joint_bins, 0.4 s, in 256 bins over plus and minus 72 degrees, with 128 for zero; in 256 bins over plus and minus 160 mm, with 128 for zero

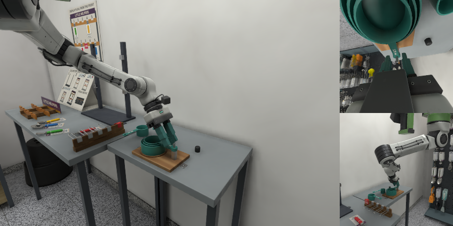R joints -83 78 124 126 107 39 25, 710 55 82, 21 -53 -82, 93 36 0, 32. Torso joints 527. Base. Camera 415 -465 388, 47 83 -32, 87 -50 -1

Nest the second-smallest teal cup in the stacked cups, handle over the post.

120 134 128 137 138 126 135 86 128 128 128 128
